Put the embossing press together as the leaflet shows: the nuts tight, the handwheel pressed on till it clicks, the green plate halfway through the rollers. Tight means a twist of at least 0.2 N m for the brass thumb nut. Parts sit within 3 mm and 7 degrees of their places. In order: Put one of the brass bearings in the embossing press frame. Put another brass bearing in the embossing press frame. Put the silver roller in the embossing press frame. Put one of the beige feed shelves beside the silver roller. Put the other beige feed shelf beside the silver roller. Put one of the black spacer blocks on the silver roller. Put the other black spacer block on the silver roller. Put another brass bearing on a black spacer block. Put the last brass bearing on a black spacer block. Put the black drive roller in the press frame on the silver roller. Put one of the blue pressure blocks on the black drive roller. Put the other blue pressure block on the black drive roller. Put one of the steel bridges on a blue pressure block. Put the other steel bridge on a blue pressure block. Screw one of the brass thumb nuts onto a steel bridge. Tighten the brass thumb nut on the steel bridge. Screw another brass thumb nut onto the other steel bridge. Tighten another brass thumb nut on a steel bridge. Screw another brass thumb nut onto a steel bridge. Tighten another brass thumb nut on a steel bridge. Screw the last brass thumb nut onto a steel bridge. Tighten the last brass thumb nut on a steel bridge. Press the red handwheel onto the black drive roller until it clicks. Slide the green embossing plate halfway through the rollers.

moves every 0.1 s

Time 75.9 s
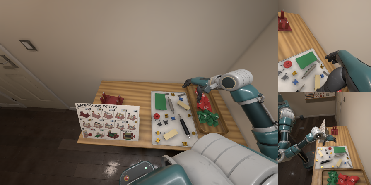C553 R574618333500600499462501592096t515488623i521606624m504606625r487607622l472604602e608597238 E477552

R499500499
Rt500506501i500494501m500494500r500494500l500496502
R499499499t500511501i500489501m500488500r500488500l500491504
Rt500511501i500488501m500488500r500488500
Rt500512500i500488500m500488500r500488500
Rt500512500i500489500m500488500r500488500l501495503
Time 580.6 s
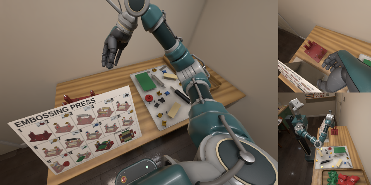C553 R466563326476573436447546571036t515521624i521572626m504573625r488573622l472575609e554573324 E477552

R460496466503491490500e473462511
R466499468504492489500e474461508
R471502471505494489500e477462505
R476504475505496489500
R481505478505498489500e482464500
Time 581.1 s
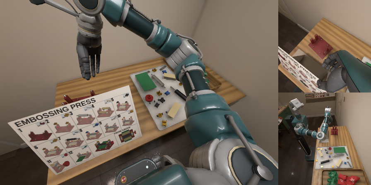C553 R452564312499580440449551569036t515521624i521572626m504573625r488573622l472575609e539554328 E477552

R485506482506499489500e487460498
R489506486506500490500e489462496
R491507489506500490500e486470495
R493506492506501491500e487472494
R495506494506502492500e490475494
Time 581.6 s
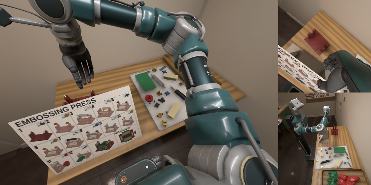C553 R448568307513585448459552575036t515521624i521572626m504573625r488573622l472575609e532536326 E477552

R497505496505502493500e492478494
R498504498504502494500e493482494
R499503498504502496500e495486495
R499502499503502497500
R499501499502501498500e497492497
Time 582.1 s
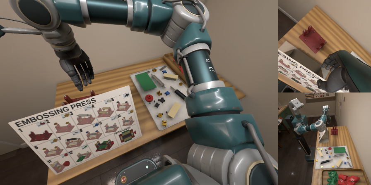C553 R447570307519586453466551579036t515521624i521572626m504573625r488573622l472575609e529527323 E477552

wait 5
R500500498
hold
R500500498
hold
hold
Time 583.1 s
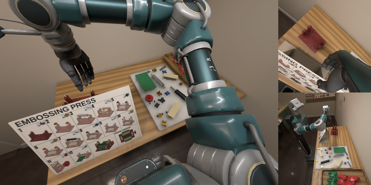C553 R447570307519586453466550579036t515521624i521572626m504573625r488573622l472575609e529526323 E477552

R501508496501500499500t500501500i500499500m500499500r500499500l500499500
R502516493
R503520492501501499500
R503520492
R504522490
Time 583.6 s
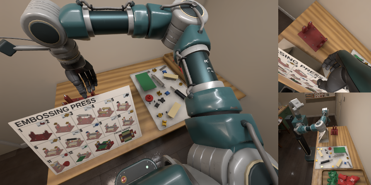C553 R449579304520587454467550580034t515522624i521571626m504572625r488572622l472574609e529529324 E477552

R504522488
R504519489
R503514491
R502508494
hold
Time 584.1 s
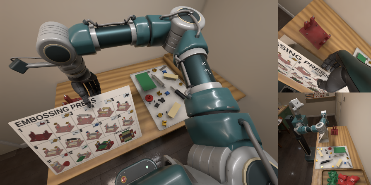C553 R451586300520587454467550580034t515522624i521571626m504572625r488572622l472574609e530533325 E477552

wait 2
Rt500505500i500494500m500495500r500495500l500495500
hold
Rt500505500i500494500m500495500r500495500l500495500
Rt500505500i500494500m500495500r500495500l500495500
Rt500504500i500494500m500495500r500495500l500495500
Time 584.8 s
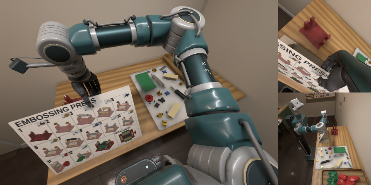C553 R451586301520587454467550580022t515528624i521564626m504565625r488566622l472568609e530533325 E477552

Rt500504500i500494500m500495500r500495500l500495500
Rt499504500i500493500m500495500r500495500l500494500
Rt499505500i500493500m500495500r500495500l500494500
Rt500505500i500493500m500495500r500494500l500494500
Rt500505500i500495499m500495500r500494500l500494500
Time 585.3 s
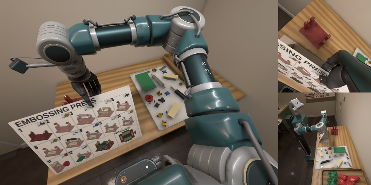C553 R451586301520587454467550580006t515535625i521554626m504557625r488558622l472559609e530533325 E477552

Rt500505500i500497499m500495500r500494500l500494500
Rt500505500m500495500r500495500
Rt500503498i500495498m500500499r500493500l501494500
Rt501509496i499491497m500499498r500497499
Rt502514494i499490496m500498498r501496498
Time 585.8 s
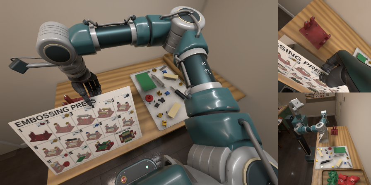C553 R451586300520587454467550580000t515537624i521551625m504553624r487551623l472550610e530533325 E477552

Rt502516494i499492497r501496498
R499499499r501497499
Rt502515495
Rl500499499
R499499499
hold
